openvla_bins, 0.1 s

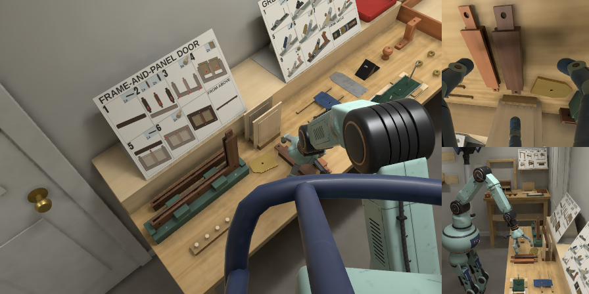R 247 34 1118, 3 24 97, -99 11 0, 122, tips 0 -69 147, 60 35 147, -60 34 147. Base. Camera 1890, -10 -56 -82

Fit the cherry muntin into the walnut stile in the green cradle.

138 125 130 119 123 104 219 128 128 128 128 128 128 128 128 128 128 128 128
